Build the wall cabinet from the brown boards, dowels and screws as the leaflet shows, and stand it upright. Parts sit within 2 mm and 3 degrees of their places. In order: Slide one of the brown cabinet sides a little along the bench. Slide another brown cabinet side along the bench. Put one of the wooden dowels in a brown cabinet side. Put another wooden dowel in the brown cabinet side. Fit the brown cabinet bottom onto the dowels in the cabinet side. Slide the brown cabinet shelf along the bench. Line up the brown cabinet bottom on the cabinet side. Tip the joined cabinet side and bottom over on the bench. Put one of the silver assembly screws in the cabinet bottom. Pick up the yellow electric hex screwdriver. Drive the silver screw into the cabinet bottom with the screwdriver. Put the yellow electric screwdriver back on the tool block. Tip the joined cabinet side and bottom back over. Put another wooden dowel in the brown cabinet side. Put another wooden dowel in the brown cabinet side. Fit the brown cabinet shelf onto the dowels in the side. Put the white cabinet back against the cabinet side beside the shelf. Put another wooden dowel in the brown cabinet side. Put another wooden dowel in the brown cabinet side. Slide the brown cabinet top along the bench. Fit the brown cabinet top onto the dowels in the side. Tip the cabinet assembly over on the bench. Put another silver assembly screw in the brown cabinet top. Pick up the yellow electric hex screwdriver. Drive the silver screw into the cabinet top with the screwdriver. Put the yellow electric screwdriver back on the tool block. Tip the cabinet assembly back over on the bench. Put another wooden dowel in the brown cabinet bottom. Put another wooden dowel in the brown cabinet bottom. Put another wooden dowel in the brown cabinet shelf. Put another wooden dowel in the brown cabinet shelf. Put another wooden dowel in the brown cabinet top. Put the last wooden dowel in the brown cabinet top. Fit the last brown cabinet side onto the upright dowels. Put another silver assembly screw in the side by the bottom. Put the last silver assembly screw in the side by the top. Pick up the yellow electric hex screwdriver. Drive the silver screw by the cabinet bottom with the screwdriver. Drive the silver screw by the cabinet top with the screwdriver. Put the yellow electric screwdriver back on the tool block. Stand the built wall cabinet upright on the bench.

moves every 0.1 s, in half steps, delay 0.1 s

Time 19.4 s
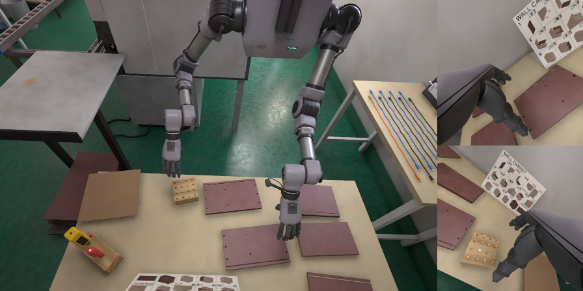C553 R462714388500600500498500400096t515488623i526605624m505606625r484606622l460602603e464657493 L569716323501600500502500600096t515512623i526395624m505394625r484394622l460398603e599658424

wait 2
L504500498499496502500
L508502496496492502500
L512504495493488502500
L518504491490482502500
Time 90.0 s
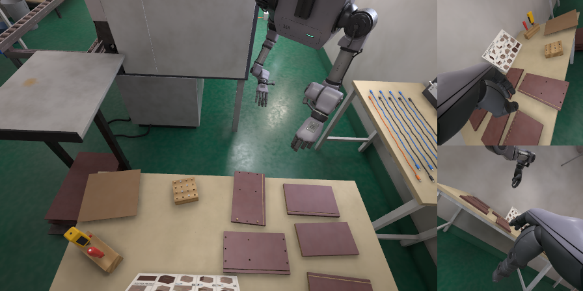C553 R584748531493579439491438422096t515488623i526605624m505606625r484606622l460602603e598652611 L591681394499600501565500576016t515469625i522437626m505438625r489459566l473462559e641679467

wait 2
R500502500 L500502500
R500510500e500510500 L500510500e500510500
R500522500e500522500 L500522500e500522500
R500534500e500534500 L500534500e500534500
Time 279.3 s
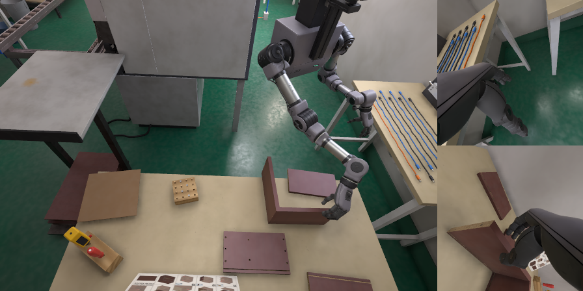C553 R626724342448585500500499400042t515518624i523575625m505575625r487576622l466576609e613688438 L730755487489598518447479582096t515512623i526396625m505394625r484394622l460398603e691715573

R458462509501518511500
R462472508499514510500
R478486505500508506500
hold
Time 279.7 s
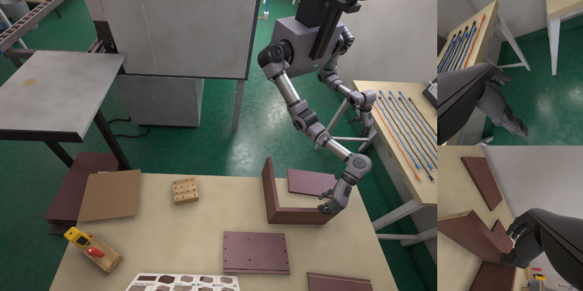C553 R618718344443582505490499401042t515518624i523575625m505575625r487576622l466576609e612688437 L730755487489598518447479582096t515512623i526396625m505394625r484394622l460398603e691715573

hold
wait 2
B500498500
B498493499
B496484498
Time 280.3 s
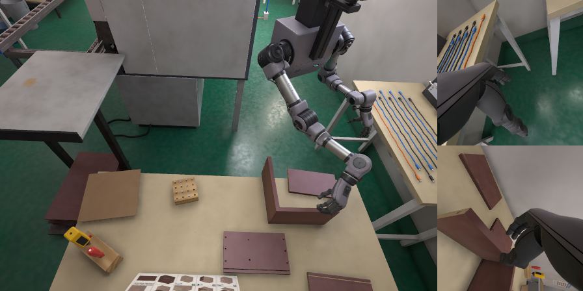C553 R618718344443582506490500401042t515518624i523575625m505575625r487576622l466576609e611688436 L730755487489598518447479582096t515512623i526396625m505394625r484394622l460398603e690715573

B494475496
B492466495
B489458495
B487451494
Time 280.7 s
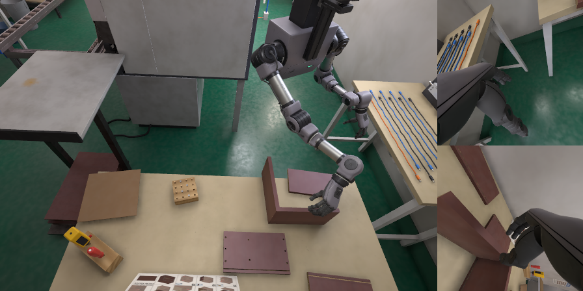C553 R604718341443582506488500401042t515518624i523575625m505575625r487576622l466576609e596688434 L717755483489598518448479583096t515512623i526396625m505394625r484394622l460398603e677715569

B486445493
B485441492
B484437491
B483434491
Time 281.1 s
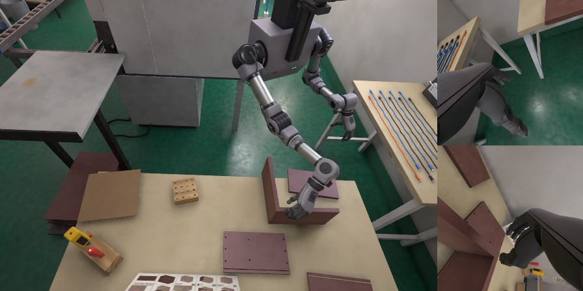C553 R575718337443582508486500401042t515518624i523575625m505575625r487576622l466576609e568688429 L692755476489598518449479584096t515512623i526396625m505394625r484394622l460398603e653715563

B482431491
B483432491
B483433491
B484436492
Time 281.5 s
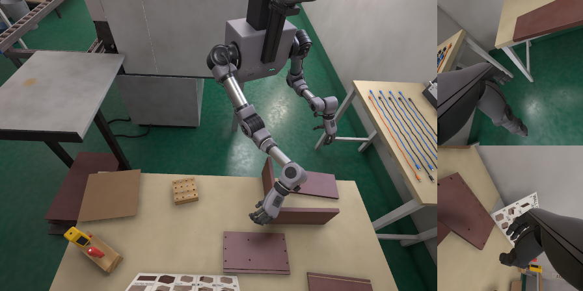C553 R540718332443582509483500401042t515518624i523575625m505575625r487576622l466576609e536688425 L660755468490598518452479585096t515512623i526396625m505394625r484394622l460398603e623715556

B485440492
B485442492
B487449493
B488455494
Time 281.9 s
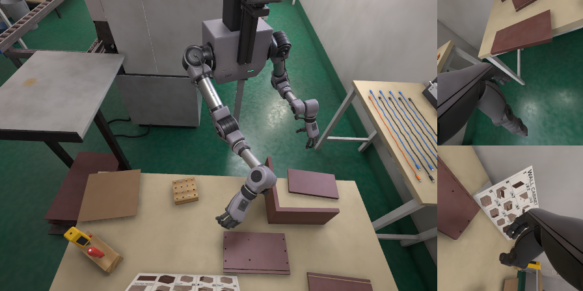C553 R509718329443582511481500402042t515518624i523575625m505575625r487576622l466576609e508688421 L633755462490598519454479586096t515512623i526396625m505394625r484394622l460398603e599715550

B490463495
B493471496
B495480497
B497488499
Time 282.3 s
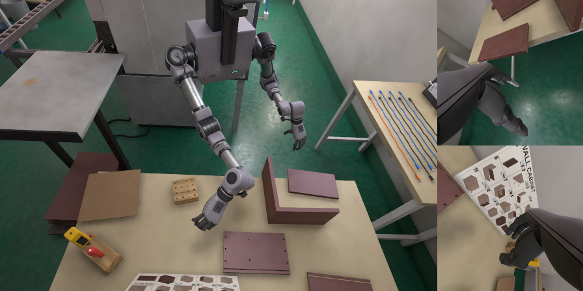C553 R491718327443582511480500402042t515518624i523575625m505575625r487576622l466576609e494688420 L616756459490598519455479587096t515512623i526396625m505394625r484394622l460398603e586715548

hold
hold
hold
hold
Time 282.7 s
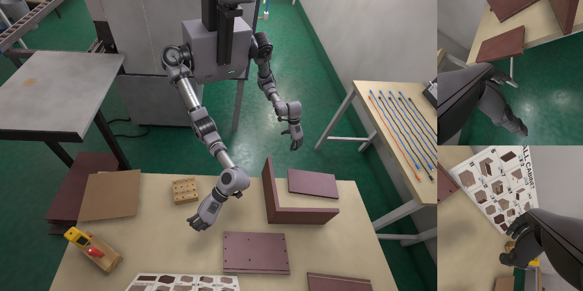C553 R490718327444582511480500402042t515518624i523575625m505575625r487576622l466576609e493688420 L615755459491598519455479587096t515512623i526396625m505394625r484394622l460398603e585715548

hold
hold
hold
hold
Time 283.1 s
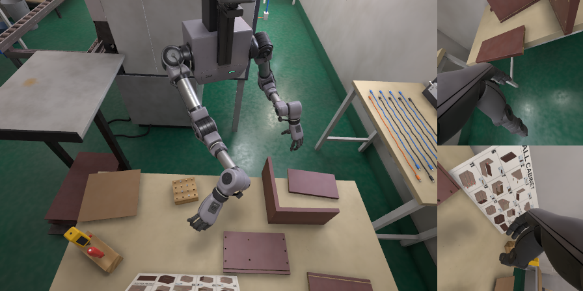C553 R490718327443582511480500402042t515518624i523575625m505575625r487576622l466576609e493688420 L615755459490598519455479587096t515512623i526396625m505394625r484394622l460398603e585715548

hold
R500508500e500508500 L500508500e500508500
R500522500e500522500 L500522500e500522500
R500534500e500534500 L500534500e500534500
R500534500e500536500 L500534500e502534501
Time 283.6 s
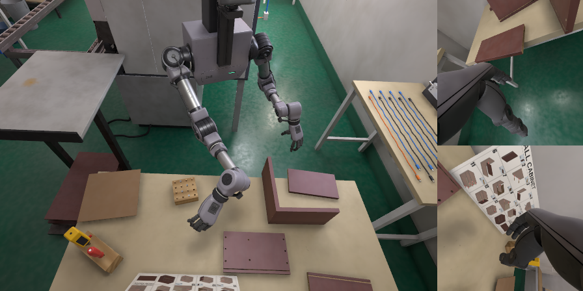C553 R490721327443582511480500402042t515518624i523575625m505575625r487576622l466576609e493692420 L615759459490598519455479587096t515512623i526396625m505394625r484394622l460398603e585719548

R500520500e500524500 L500520500e502524501
hold
hold
hold
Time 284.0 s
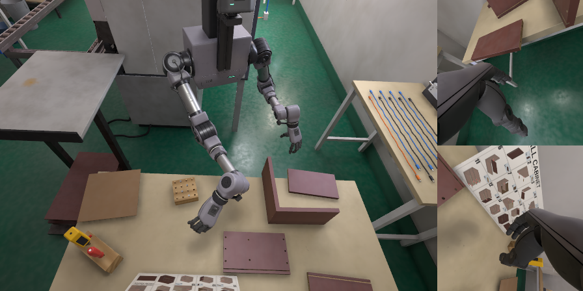C553 R490725327443582511480500402042t515518624i523575625m505575625r487576622l466576609e493695420 L615762459491598519455479587096t515512623i526396625m505394625r484394622l460398603e585722548

hold
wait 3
Rt500496501i500505501m500502500r500498499
Rt500487502i501515502m500511501r501484492l502492499
Rt500477500i502523500m500521501r502468474l506472489
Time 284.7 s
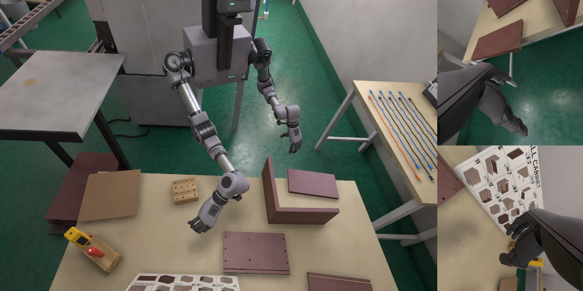C553 R490725327443582511480500402047t515516625i523579626m505577626r487574621l466576609e493695420 L615762459490598519455479587096t515512623i526396625m505394625r484394622l460398603e585722548

Rt500476498i502521499m500526500r502469456l507464470
Rt500483497i501515497m500520499r501484456l505473458
Rr500496476l501491467
Rm500503499r500501490
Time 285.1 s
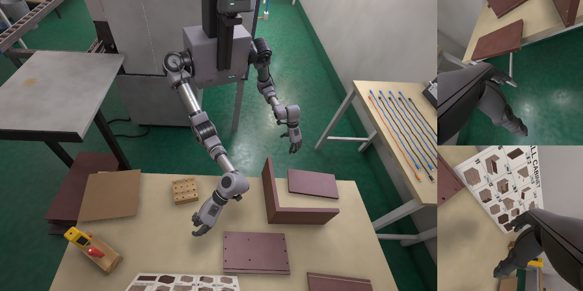C553 R490725327443582511480500402096t515490624i526604625m505605626r489540572l473537572e493695420 L615762459490598519455479587096t515512623i526396625m505394625r484394622l460398603e585722548

Rl500500493
Rl500500496
R499502504t500506501i500495501m500499500r500500499
R491512524498500490500t500510501i499492501m500495500
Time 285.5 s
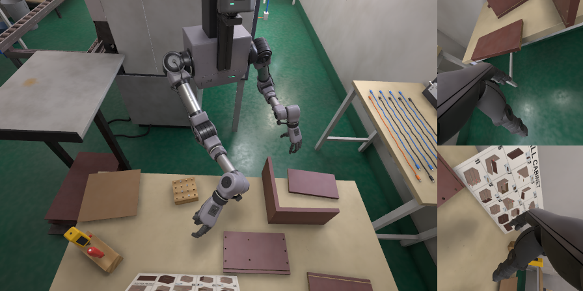C553 R489725327443582511480500402096t515488623i526606624m505606625r489540567l473537560e493695420 L615762459490598519455479587096t515512623i526396625m505394625r484394622l460398603e585722548

R477524549497498479500t500512501i499490501m500492500
R465536573496498473500t500511500i499490500m500490500
R461542584496498468500t500511500i499490500m500489500
R460542589494500464500t500511500i499490500m500489500
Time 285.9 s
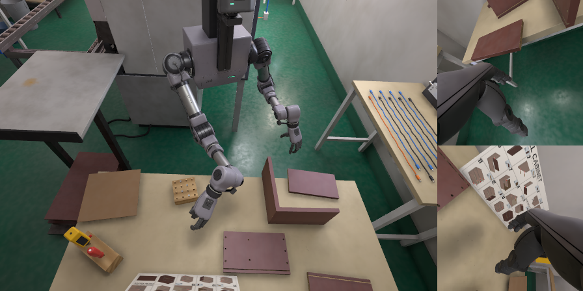C553 R485731339457590508481500402076t515503624i525592625m505596625r489540566l473538560e487712435 L615762459490598519455479587096t515512623i526396625m505394625r484394622l460398603e585722548

R458540590494500464500t500511500i499490500m500489500
R458542587494498466500t500511500i499489500m500490500
R459544586494498466500t500511500i499489500m500490500
R461544584494500466500t500510500i499489500m500489500
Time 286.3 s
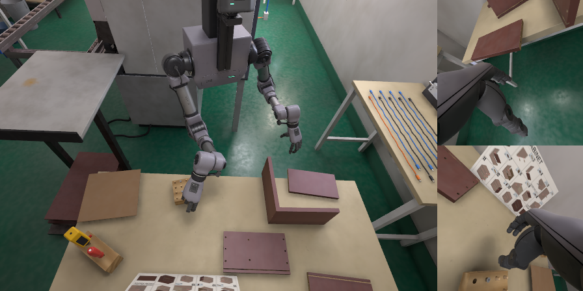C553 R477741358482598503483500402048t515517624i523579626m505582625r489540566l473538560e475726456 L615762459490598519455479587096t515512623i526396625m505394625r484394622l460398603e585722548

R465542575496500471500t500509500i499490500m500489500
R478538544498498480500t500509500i499494500m500489500
R493532515t500502500i499494500
R501516498t500503500m500495500
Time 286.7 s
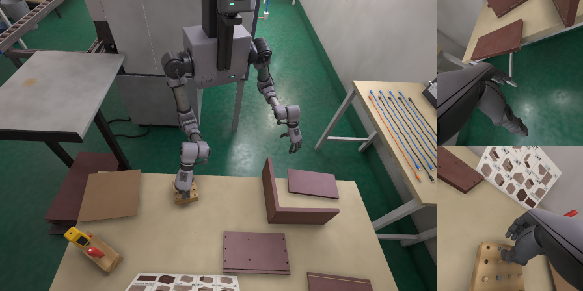C553 R472749371500600500483500401025t515528624i522567626m505568625r489540566l473538560e464731469 L615762459490598519455479587096t515512623i526396625m505394625r484394622l460398603e585722548

Rt500505499i500496499m500497499
Rt502523492i499489496m500489495r500500498l500500498
Rt500501500i500499500m500498500r500499500l500500499
Rt501507498i500496499m500496499r500500499l500500499
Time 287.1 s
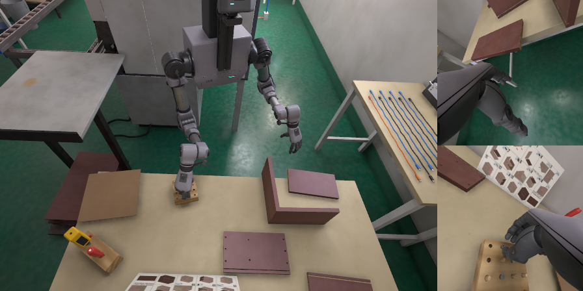C553 R472751371500600500483500401003t516541621i521558623m505560623r489540565l473538559e464731470 L615762459490598519455479587096t515512623i526396625m505394625r484394622l460398603e585722548

Rt499489504i500505502m500504503r500500501l500500501
hold
hold
Rm500501500
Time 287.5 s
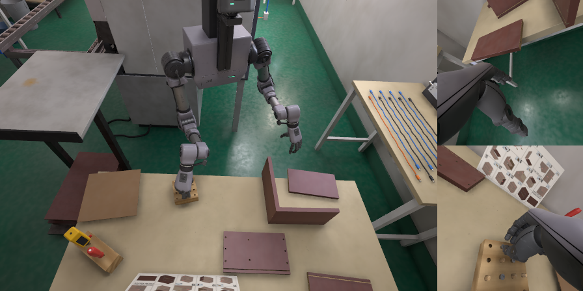C553 R472751371500600500483500401015t515532624i522562625m505563625r489540566l473538559e464731469 L615762459490598519455479587096t515512623i526396625m505394625r484394622l460398603e585722548

hold
hold
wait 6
R501520498
R501538498500502500500
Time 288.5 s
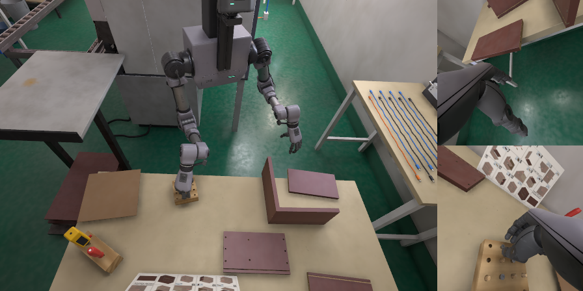C553 R473752370500600500483500401017t515531625i522563625m505563625r489540566l473538559e464731470 L615762459490598519455479587096t515512623i526396625m505394625r484394622l460398603e585722548

R500534500
R500522500
hold
R500504500
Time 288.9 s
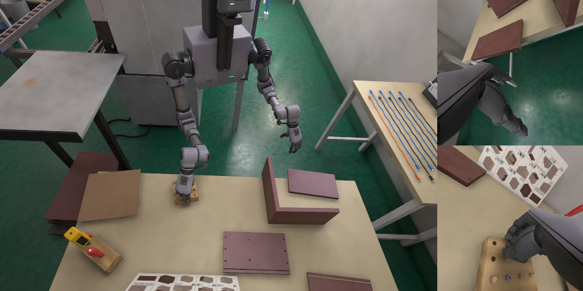C553 R473757370500600500482500402018t515530625i522563625m505563625r489540566l473538559e463731471 L615762459490598519455479587096t515512623i526396625m505394625r484394622l460398603e585722548

hold
Rt500506500i500496500m500497500
Rt500507500i499495500m500495500
Rt500508499i499494500m500495500
Rt500509499i499494500m500495500
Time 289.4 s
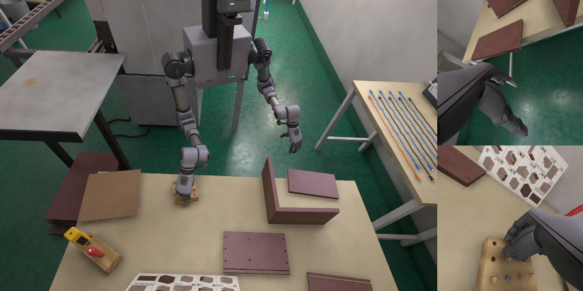C553 R473757370500600500482500402010t514533625i521558626m505559625r489540566l473538559e463731471 L615762459490598519455479587096t515512623i526396625m505394625r484394622l460398603e585722548

Rt501508499i499494500m500495500
Ri499494500m500495500
Rt501504499i500498499m500499500
Rt501509497i500496498m500498498r500500499l500500499
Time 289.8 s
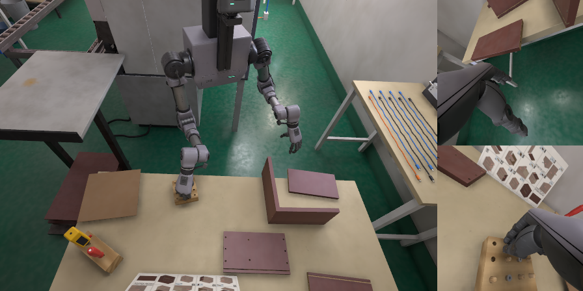C553 R473757370500600500482500402003t514536625i521554627m505555626r489540566l473538559e463731471 L615762459490598519455479587096t515512623i526396625m505394625r484394622l460398603e585722548

Rt502515495i500494497m500495497r500500497l500500497
Rt502518494i500495497m500493496
Rt502516494i500497497r500500497l500500498
Rt503517494i500499499m500490496r500500497l500500498
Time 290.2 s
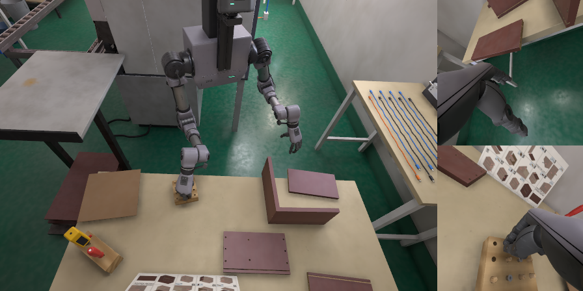C553 R473757370500600500483500402000t514539624i520546624m505556626r489540563l473538557e463731471 L615762459490598519455479587096t515512623i526396625m505394625r484394622l460398603e585722548

Ri500501500m500490496r500500497l500500498
hold
Rr500501497l500501498
hold
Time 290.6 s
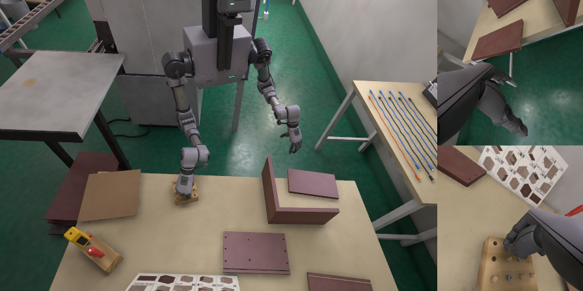C553 R473757370500600500482500402000t514540624i520547624m505556626r489540560l473538554e464731471 L615762459490598519455479587096t515512623i526396625m505394625r484394622l460398603e585722548

hold
Rr500501498l500501498
hold
hold
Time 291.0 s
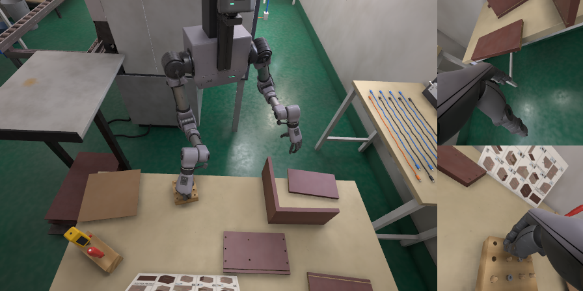C553 R473757370500600500482500402000t514540624i520547624m505556626r488542557l472539552e464731471 L615762459490598519455479587096t515512623i526396625m505394625r484394622l460398603e585722548

Rr500501499l500501499
hold
hold
hold
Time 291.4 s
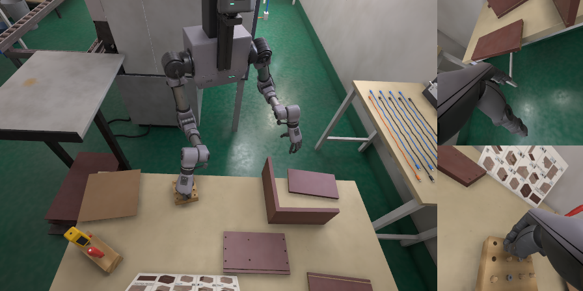C553 R473757370500600500482500402000t514540624i520547624m505556626r488543556l472540551e464731471 L615762459490598519455479587096t515512623i526396625m505394625r484394622l460398603e585722548

hold
hold
hold
Rt502515495m500489495
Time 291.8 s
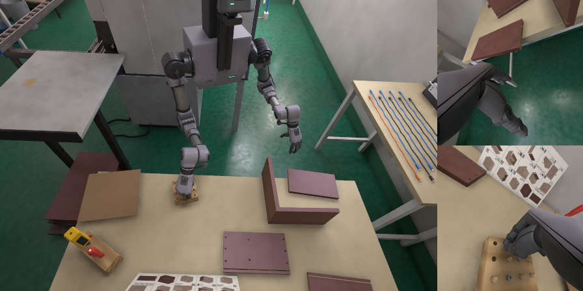C553 R473757370500600500482500402000t514540624i520547624m505556626r488543556l472540551e464731471 L615762459490598519455479587096t515512623i526396625m505394625r484394622l460398603e585722548

hold
hold
hold
hold
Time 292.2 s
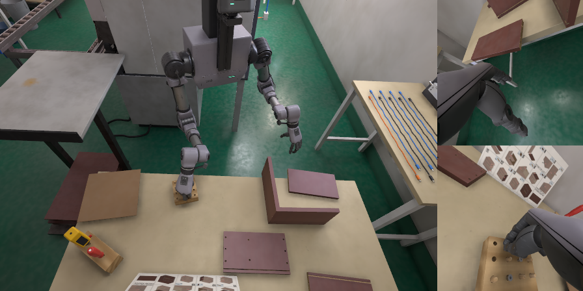C553 R473757370500600500482500402000t514540624i520548624m505556626r488543556l472540551e464731471 L615762459490598519455479587096t515512623i526396625m505394625r484394622l460398603e585722548

hold
hold
hold
R497492500t502514495i500502500 L494482479500502500500t500491501i500503500m500504500r500503500l500502501
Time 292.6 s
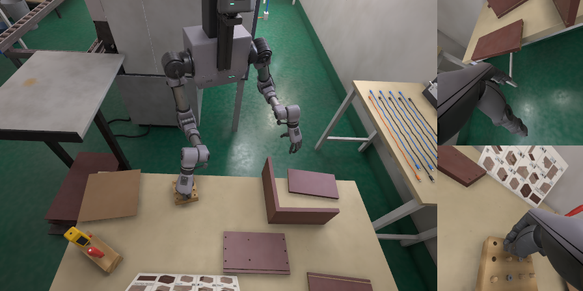C553 R473757370500600500482500402000t514540624i520548624m505556626r488543556l472540551e464731471 L615762459490598519455479587096t515512623i526396625m505394625r484394622l460398603e585722548

R497480500 L489462457497506500500t500487501i499506500m500508500r501507500l501505503
R498468496t502513496 L485444437496508499500t500486501i499508500m500510500r501509499l501507504
R500460497t502512496 L482434428496508499500t500488501i499508499m500510500r501510499l501506503
R500454500t501509497i500499500 L481430424496508499500t500489500i499508499m500510500r501510500l501506503
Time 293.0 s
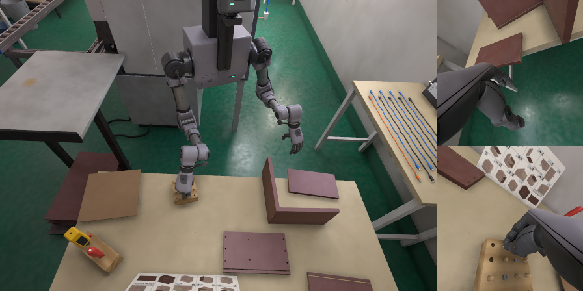C553 R472751370500600500482500402000t515544624i521550624m505555626r488543556l472540551e464731469 L612751447492598517459481589076t515497624i525407626m505405625r485404621l462405607e580728532

R504452498t500507498 L482430422498510499500t500489500i499509500m500511500r501510500l502507503
R518458494501500490500t501509496i500495498m500493497 L483430423498510499500t500489500i499509500m500511500r501510500l502509502
R533468486501500480500 L483430423496508499500t500489500i499510500m500511500r501510500l502509501
R544486482503502471500 L481430424496508499500i499510500m500511500r501511500l502509500
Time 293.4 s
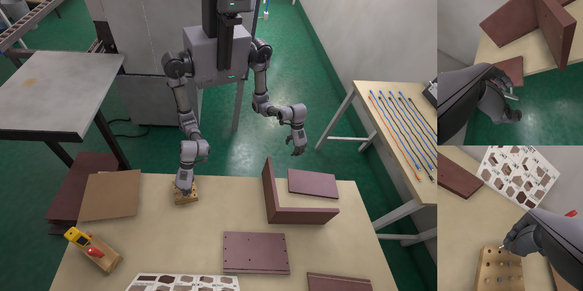C553 R476742369507600500482501402000t515543623i521551625m505554625r488543556l472540551e467730465 L608736430494599515465484592049t515483624i524419625m505419625r486418622l464416610e573730505

R554500480503502466500 L481432424496510499500t500499500i500505500m500505500r501506500l502509500
R558506478502502463500 L482434419496510499500t500499500i500505500m500505500r500505500l501504500
R556506479501502462500t501509497 L482440419496510499500i500502500m500501500r500504500l501505500
R555508478501502462500 L480448412496510499500t501494499i500504499m500501500
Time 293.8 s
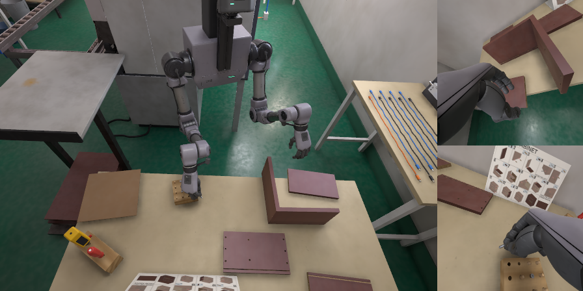C553 R489743364533594501482507402000t515543623i521551625m505554625r488543556l472540551e467729461 L604722413495599512472487595039t515480624i523426625m505426625r487426622l466424609e567723481

R555510478502500463500 L476458410496510499500t500499500i500502500m500501500l500502500
R558508478502500463500 L476468404496512499500t500499500i500502500l500501500
R558508478502502463500 L477478403494512498500t500495500i500503500m500503500
R556510479501502462500 L477490403493512499500t500501500i500500501m500501500
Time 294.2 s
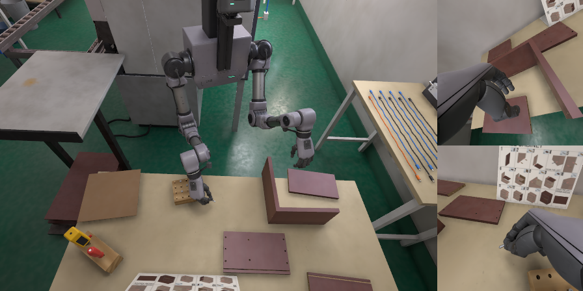C553 R502744359557582502484514402000t515543624i521551625m505554625r488543556l472540551e466728459 L599715393497600510480490597033t515476624i523429625m505428625r487427622l466426609e562713464

R556510479500502463500 L477500403493512499500i500499500
R558510478502502463500 L477510400493512499500
R561510478502502463500 L478518398494510498500
R558510478501504462500 L477524400493510499500
